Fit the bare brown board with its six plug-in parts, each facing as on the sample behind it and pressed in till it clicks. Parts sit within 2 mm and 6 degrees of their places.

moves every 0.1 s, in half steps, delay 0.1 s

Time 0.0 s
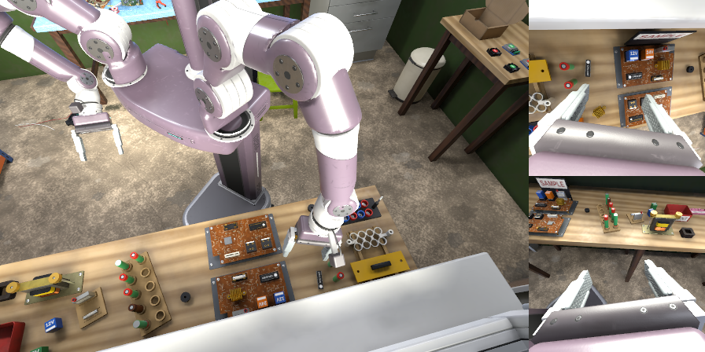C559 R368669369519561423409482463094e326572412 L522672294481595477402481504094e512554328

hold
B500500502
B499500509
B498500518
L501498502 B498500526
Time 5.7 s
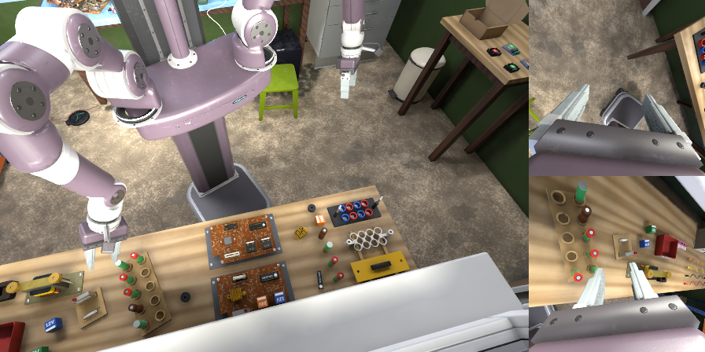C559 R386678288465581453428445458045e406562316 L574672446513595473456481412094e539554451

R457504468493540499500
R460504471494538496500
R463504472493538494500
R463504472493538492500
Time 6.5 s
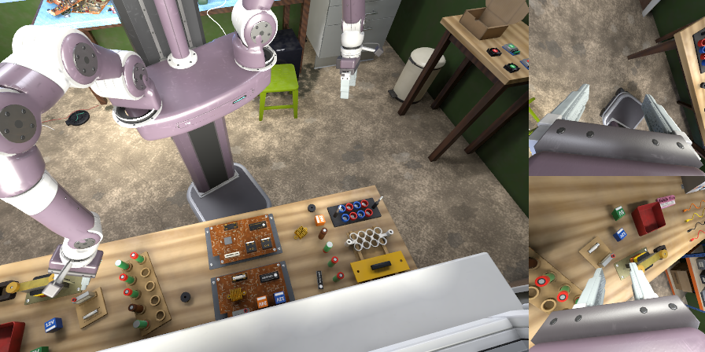C559 R370680275451582469413452510045e401566310 L574672446513595473456481412094e539554451

R468504474489536489500
R468504474489536489500
R468504474488534487500
R470504473488534487500
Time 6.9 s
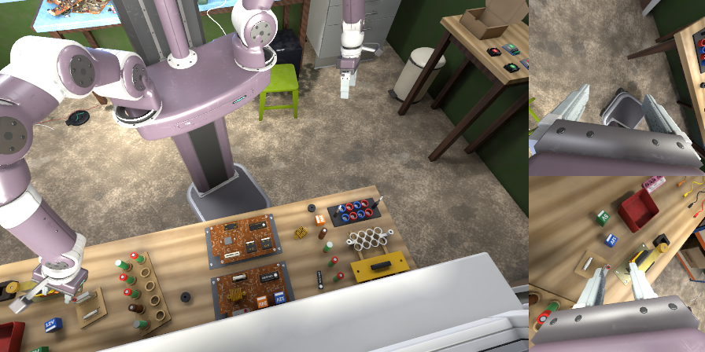C559 R363681269451584476415461536045e397568308 L574672446513595473456481412094e539554451

R470506473488534487500
R470508473486532486500
R471508475486532486500
R471508475486534486500
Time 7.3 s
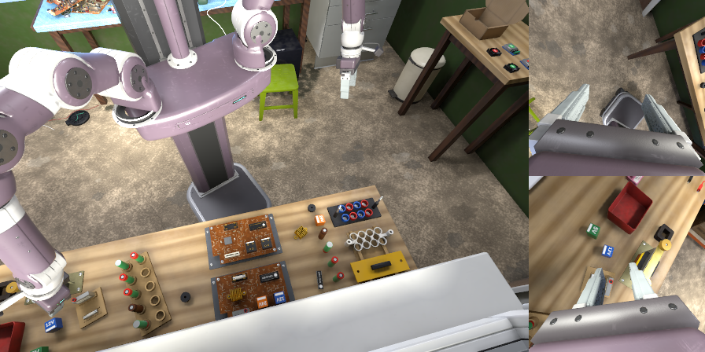C559 R356683263454587480424474559045e392572306 L574672446513595473456481412094e539554451

R472510473483532485500
R472512473483532485500
R472514474483532485500
R475520476481530486500
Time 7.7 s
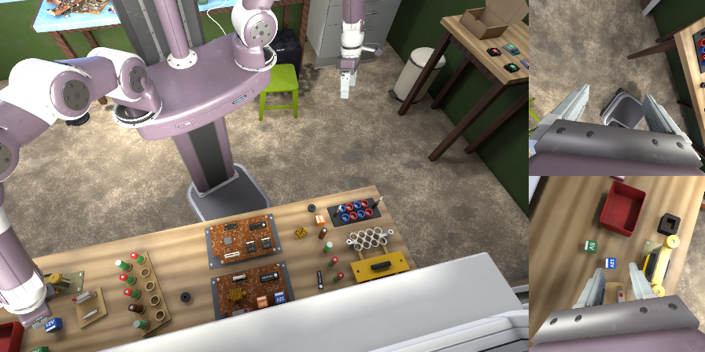C559 R350686257459589480439489578045e387577305 L574672446513595473456481412094e539554451

R478528477482526488500
R485538484488516492500
R493542492
R497528497
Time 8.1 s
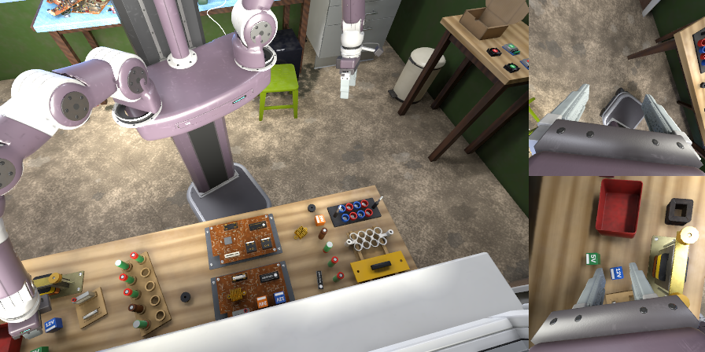C559 R347693254462590478449500586045e384583304 L574672446513595473456481412094e539554451

hold
hold
hold
hold
hold
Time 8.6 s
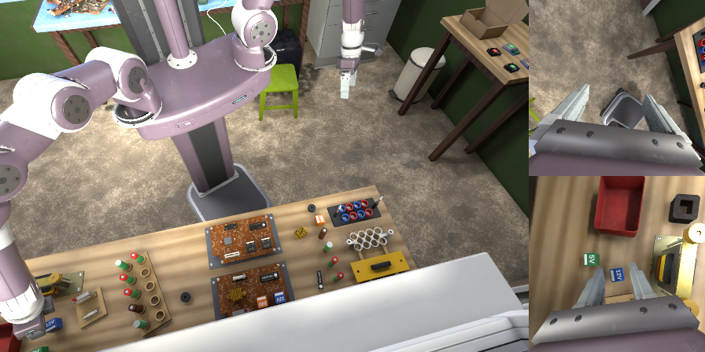C559 R347695253462590477449500586045e384587304 L574672446513595473456481412094e539554451

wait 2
R503512501
R506530498
R506542498
R502544499
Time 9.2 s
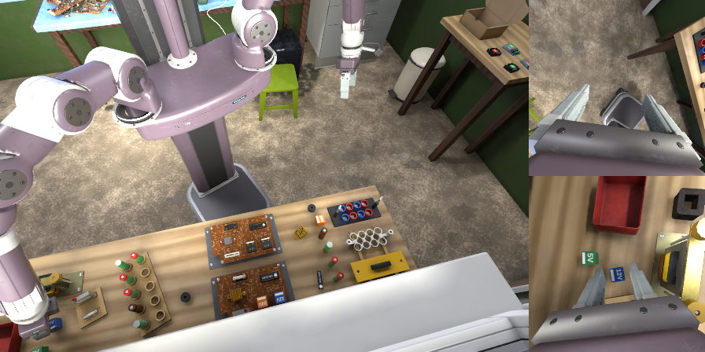C559 R347699253462590477449500586045e384590304 L574672446513595473456481412094e539554451

R500536500
R500526500
R500512500
hold
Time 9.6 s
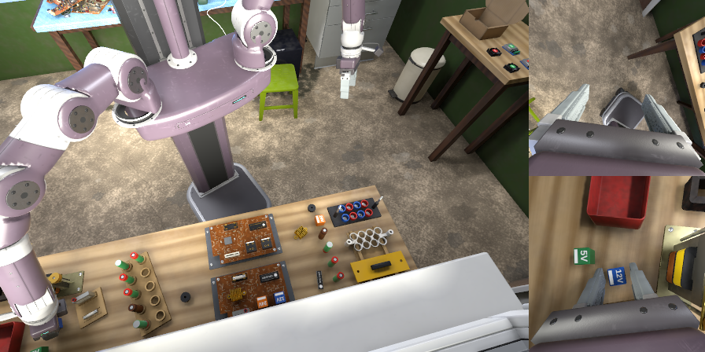C559 R348707253462590478449500586045e384597303 L574672446513595473456481412094e539554451

hold
R501498502500500500460
R501498502500500500460
R501498502500500500473
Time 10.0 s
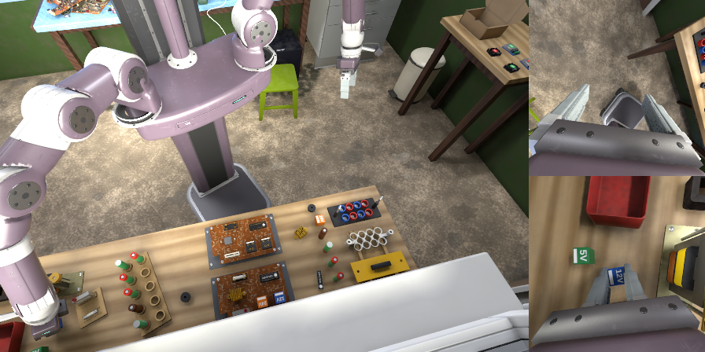C559 R348707253462590477449500586027e384598303 L574672446513595473456481412094e539554451

hold
R498498501
hold
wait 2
R501472502
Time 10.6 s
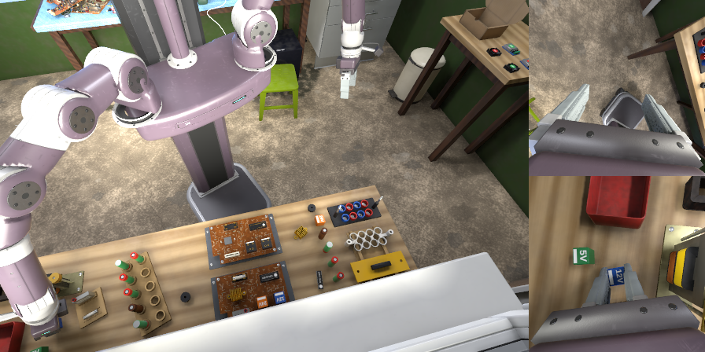C559 R348707253462590478449500586027e384598303 L574672446513595473456481412094e539554451

R501444502500498500500
R505426502500486500500
R510422504500474500500
R525424509500466500500
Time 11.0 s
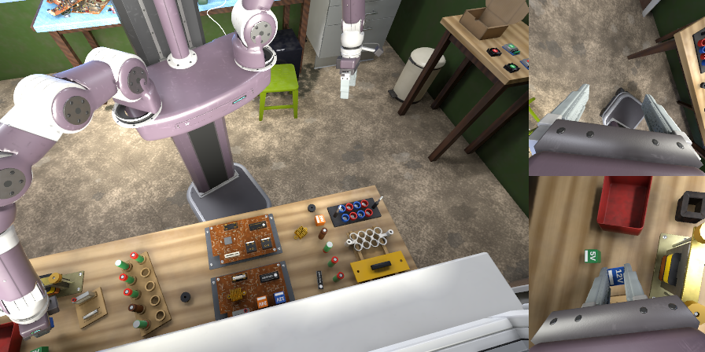C559 R349693253464589473441500581027e384584305 L574672446513595473456481412094e539554451

R542434513502464499500
R558450520502462499500
R568464524500460500500
R576478528500460500500
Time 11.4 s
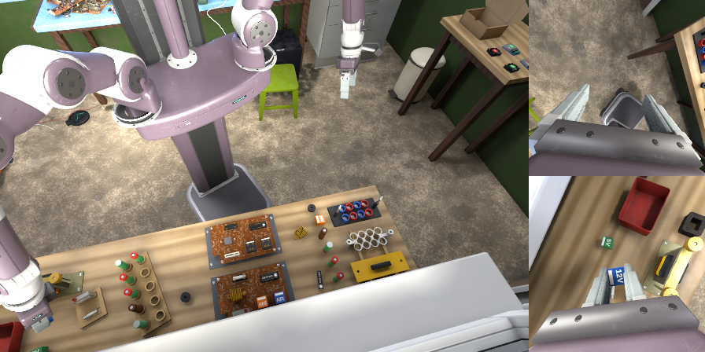C559 R360682256472589465421500561027e389572311 L574672446513595473456481412094e539554451

R577486531502460499500
R579492531501460497500
R579498531499460498500
R579500531500460500500
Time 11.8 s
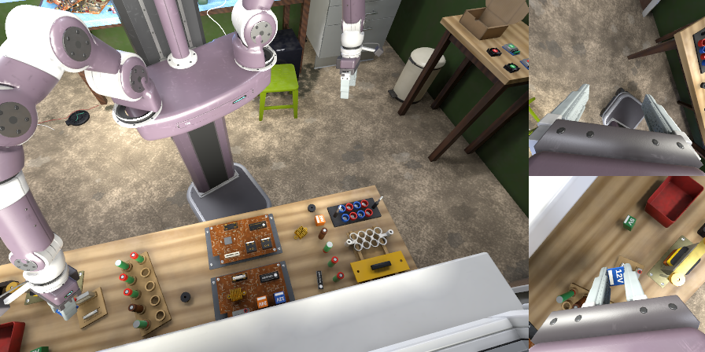C559 R374680261482590459408500540027e394570319 L574672446513595473456481412094e539554451

R579500531502460499500
R578500529502460499500
R578500529501460497500
R578500529499460498500
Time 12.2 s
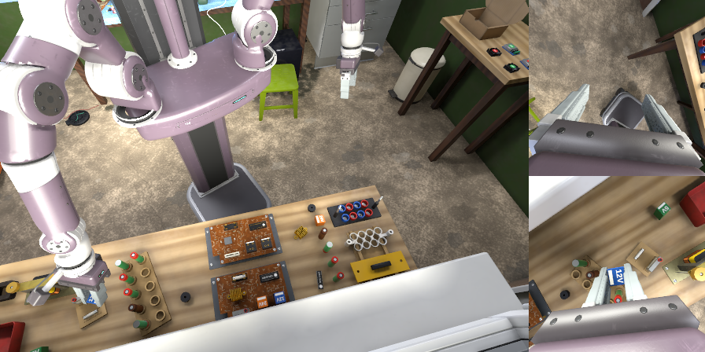C559 R393680268496590456400499509027e403571332 L574672446513595473456481412094e539554451

R579500531499460498500
R577500531502460499500
R577500531502460499500
R577500531502458499500
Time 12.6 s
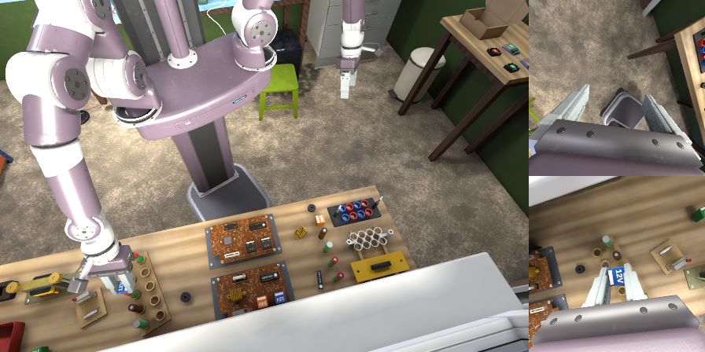C559 R408680274506590457401499483027e407572339 L574672446513595473456481412094e539554451

R577500530499458498500
R577500531499460498500
R579500531501460497500
R578500533502460499500e525492497
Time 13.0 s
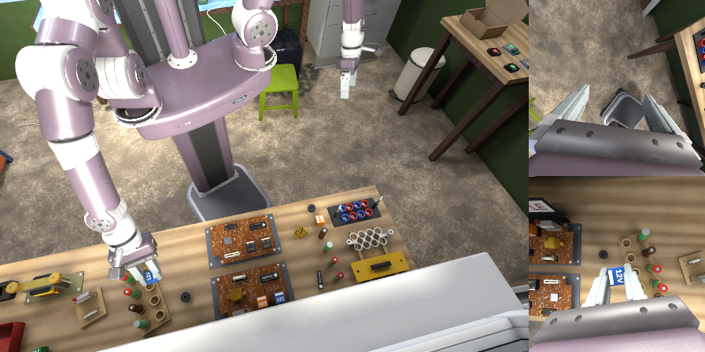C559 R426680281520590461412499453027e413570340 L574672446513595473456481412094e539554451

R578500533502460499500
R577500531499460498500
R576500534501460497500
R576498534502460499500
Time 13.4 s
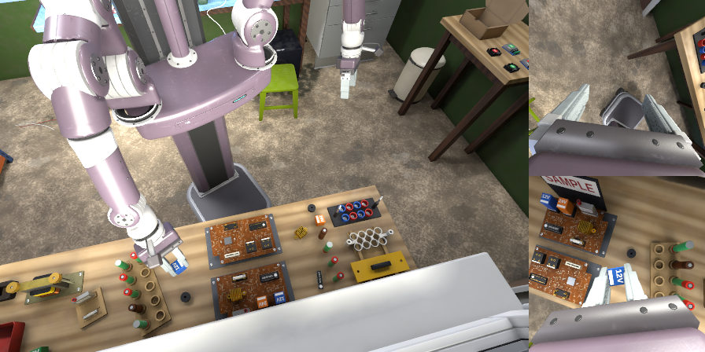C559 R443680288531590469429499430027e419569341 L574672446513595473456481412094e539554451

R576500534502460499500
R577498531499460498500
R575498532499460498500
R575498532501458497500
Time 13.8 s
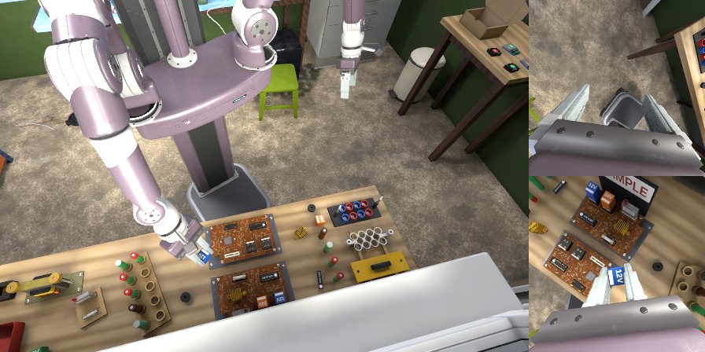C559 R459680295538590478452499412027e425569340 L574672446513595473456481412094e539554451

R574500535502458499500
R574500533500460500500
R574500535499460498500
R574502535501460497500
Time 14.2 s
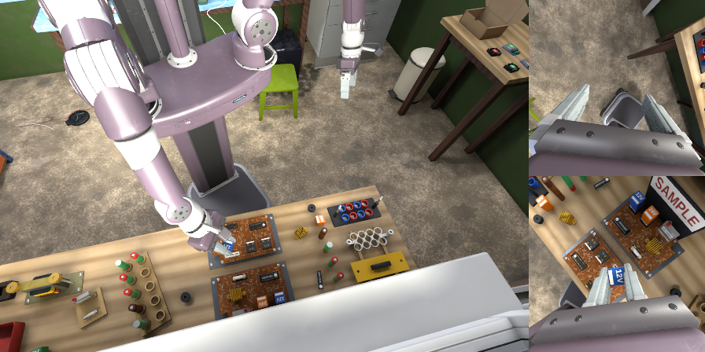C559 R473681301542590489476499403027e431569339 L574672446513595473456481412094e539554451

R574504533501460497500
R571512532502460499500
R568520531500462500500
R558538526499464498500
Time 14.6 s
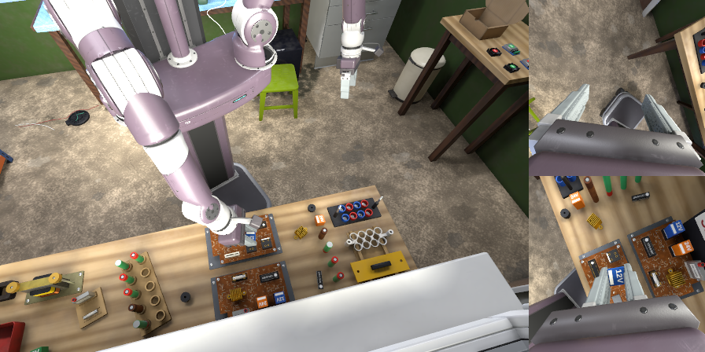C559 R489683308543590502505500400027e441571337 L574672446513595473456481412094e539554451

R543550521501468497500
R522552513501480497500
R506542504499492498500
R498524501
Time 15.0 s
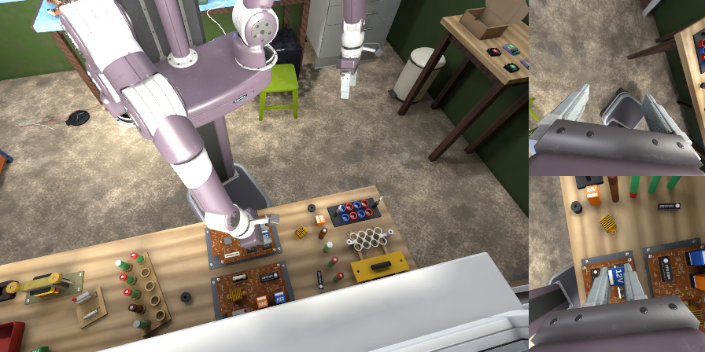C559 R497694312542590511523501403027e449583334 L574673446513595473456481412094e539554451

R498508501
hold
hold
hold
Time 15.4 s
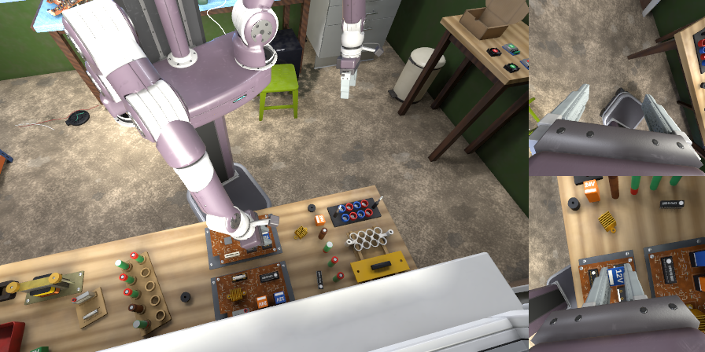C559 R497695312542590510523500403027e449584334 L574673446513595473456481412094e539554451

hold
R496498500
hold
R496498500
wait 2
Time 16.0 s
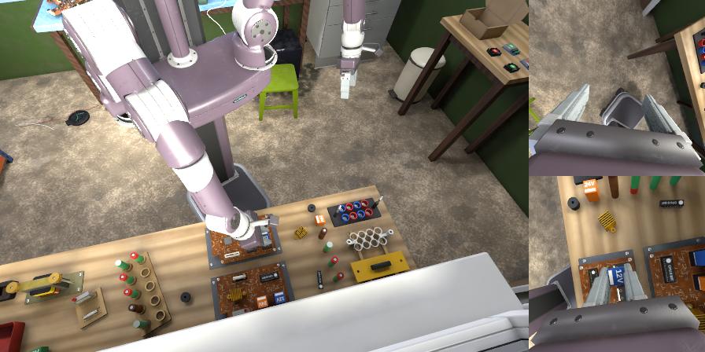C559 R496695311542590510523500403027e448584333 L574673446513595473456481412094e539554451

hold
R503508497
R508518493
R506520493
R503516497
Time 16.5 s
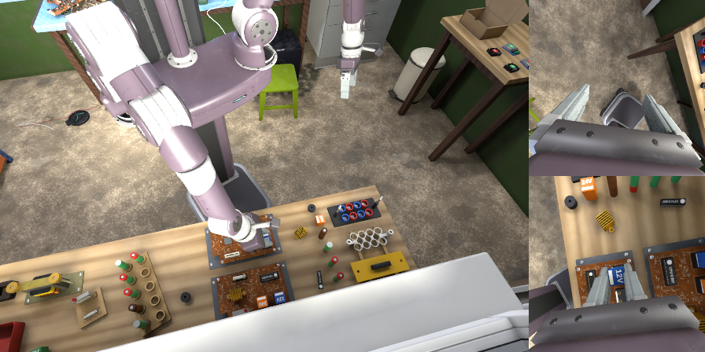C559 R498698311542590511524500403027e449587333 L574673446513595473456481412094e539554451

R498512501499500498500
R496510501
hold
hold
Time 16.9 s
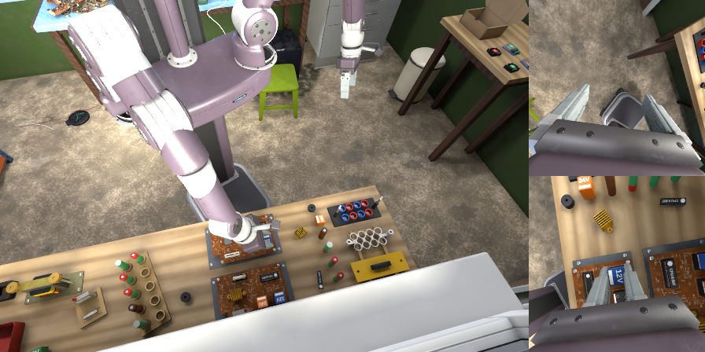C559 R498700310543590510523500403027e450589332 L574673447513595473456481412094e539554451

hold
R498516501
R496524501
R496526501
R498530501
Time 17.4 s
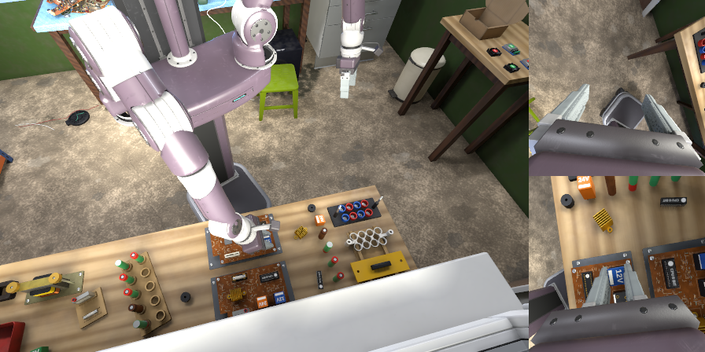C559 R498701310544589510523500403027e449591332 L574672447513595473456481412094e539554451

hold
hold
R496508501
R496496501
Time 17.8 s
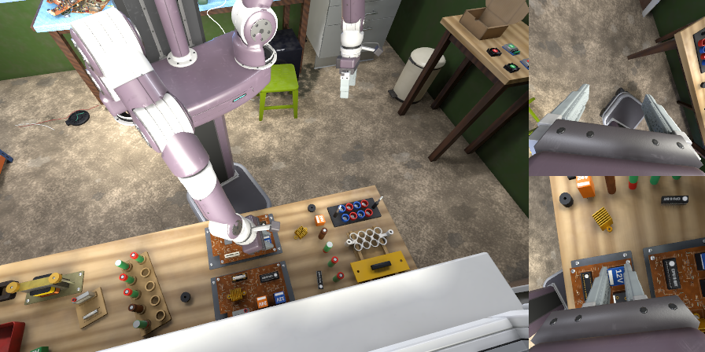C559 R498701310544589510523500403027e450591332 L574673447513595473456481412094e539554451

R498494501
hold
hold
hold
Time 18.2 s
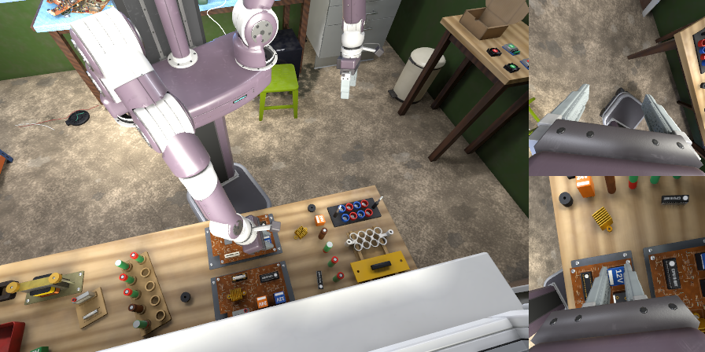C559 R498701310543590510523500403027e450590332 L574672446513595473456481412094e539554451

R496494501500500500510
hold
hold
R496498501
